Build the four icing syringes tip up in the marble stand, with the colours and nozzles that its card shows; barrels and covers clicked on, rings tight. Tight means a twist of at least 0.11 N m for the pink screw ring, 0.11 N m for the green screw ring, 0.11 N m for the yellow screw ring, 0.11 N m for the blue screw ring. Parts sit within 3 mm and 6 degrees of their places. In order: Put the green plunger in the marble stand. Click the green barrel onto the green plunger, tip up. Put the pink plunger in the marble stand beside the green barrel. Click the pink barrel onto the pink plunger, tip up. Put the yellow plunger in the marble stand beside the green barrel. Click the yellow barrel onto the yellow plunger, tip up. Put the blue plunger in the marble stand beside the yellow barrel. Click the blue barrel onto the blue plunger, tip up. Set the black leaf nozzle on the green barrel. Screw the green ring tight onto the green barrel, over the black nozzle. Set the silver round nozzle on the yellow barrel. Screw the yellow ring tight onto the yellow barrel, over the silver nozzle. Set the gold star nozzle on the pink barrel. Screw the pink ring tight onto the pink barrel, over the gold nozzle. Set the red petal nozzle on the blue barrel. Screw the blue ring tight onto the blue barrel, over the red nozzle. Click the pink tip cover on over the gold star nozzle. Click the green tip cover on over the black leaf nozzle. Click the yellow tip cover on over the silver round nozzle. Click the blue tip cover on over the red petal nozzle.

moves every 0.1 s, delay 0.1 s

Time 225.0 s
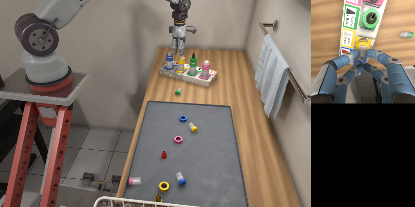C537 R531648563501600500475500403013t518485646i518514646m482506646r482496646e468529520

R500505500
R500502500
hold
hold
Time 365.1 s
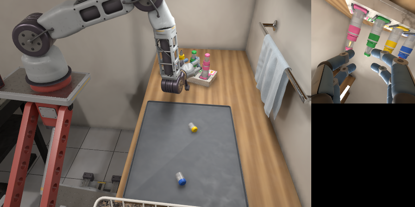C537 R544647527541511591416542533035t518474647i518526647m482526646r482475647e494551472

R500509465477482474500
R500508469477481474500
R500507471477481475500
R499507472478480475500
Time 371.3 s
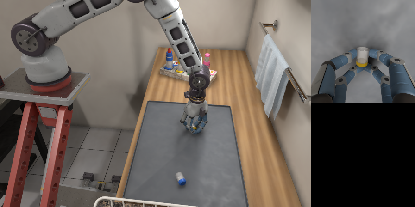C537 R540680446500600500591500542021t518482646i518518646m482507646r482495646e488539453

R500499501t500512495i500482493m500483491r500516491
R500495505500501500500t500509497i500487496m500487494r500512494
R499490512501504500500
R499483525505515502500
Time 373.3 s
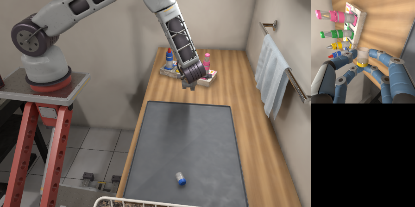C537 R537654504505561579494579439019t518483646i518518646m482506645r482496645e487535458

R497490530521526525500t500519491i500471486m500473483r500526483
R497490530521524526500t500517493i500474488m500476486r500523486
R497489531521523526500t500516494i500476490m500478488r500521488
R498489534521523527500t500513495i500479492m500481490r500518490
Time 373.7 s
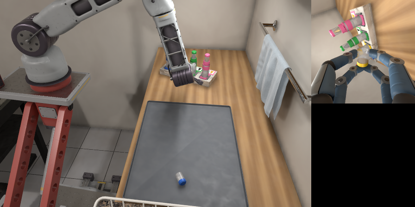C537 R536649517517540590447581474019t518483646i518518646m482506645r482496645e489537462

R497488536522522527500t500511496i500483494m500485492r500515493
R497487539523521527500t500509497i500487496m500488494r500512495
R497485542524520527500t500510496i500485494m500486493r500513493
R496483548525518527500t500509497i500487495m500487494r500512494
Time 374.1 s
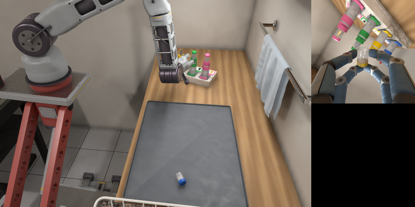C537 R535644533534522592418554518020t518482646i518518646m482506646r482495646e490539471

R496482553526517525500t500512496i500483494m500484492r500515492
R496484555524514521500t500514494i500480492m500481490r500518490
R497488551520510516500t500516493i500477490m500478488r500521488
R497495536513505509500t500518491i500474488m500475485r500524485
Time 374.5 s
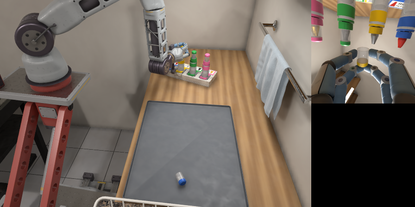C537 R534636554549505587413512548020t518482646i518518646m482506646r482496645e487540492

R498501520507501504500t500516493i500476489m500478487r500522487
R500503508t500509497i500486495m500487494r500513494
Rt500508497m500488494r500512494
hold
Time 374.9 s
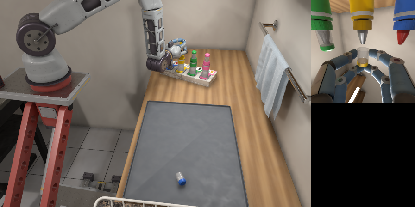C537 R533636562551500586414502551020t518482646i518518646m482506646r482496645e486543502

Rt500510496i500485495m500486493r500514493
R500501499500500499500t500514494i500480492m500481490r500518490
R500506499500500497500t500515494i500479491m500480489r500520489
R499512499500500495500t500516494i500478491m500479489
R499517500
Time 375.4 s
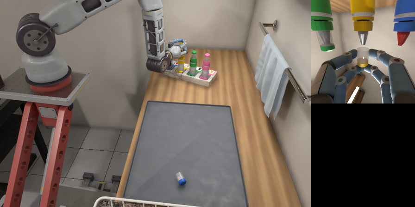C537 R533637562551499586414504551020t518482646i518518646m482506646r482496645e486545502

R500519500t500515494
R500518500
R500515499
R502512499
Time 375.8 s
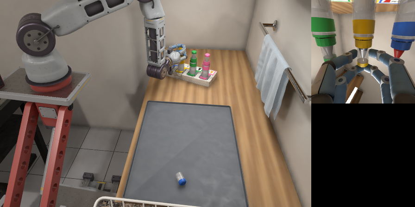C537 R533644562551498586414506551020t518483646i518518646m482506646r482496645e489553503

R502512498t500516493i500477490m500478488r500521488
R501511499t501519492i500474488m500475485r500524485
R500509499t501521491i500471486m500472483r500527483
R500505500t501521490i500469485m500471482r500528482
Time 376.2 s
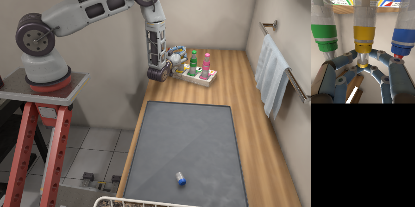C537 R534646562551496586414507551019t518483646i518518646m482506645r482496645e490556503

R499502500
R499499500m500472482
R500497500
R500497500
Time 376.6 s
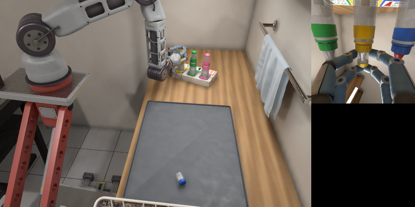C537 R534645562551497586414506551019t518483646i518518646m482505645r482496645e490554503

Rt500515493i500477490m500479488r500521488
Rt500517493i500475489m500477487r500523487
Rt500519491i500472487m500474484r500526484
Rt500516493i500477490m500479488r500521488
Rt500505498i500492498m500492497r500508497
Rt500499500i500501500m500501500r500499500
hold
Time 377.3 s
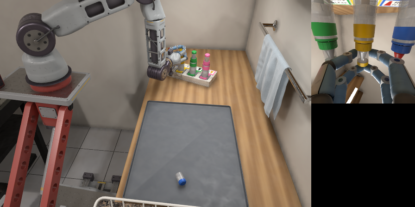C537 R534645562551498586414506551021t519482646i518519646m482506646r482495646e489554503

Rt500499500
Ri500500499m500500499r500500499
Rt500497500i500502500m500502500r500498500
Rt499493500i500507500m500508500r500491500
R500500499t499491500i500510501m500515501r500485501
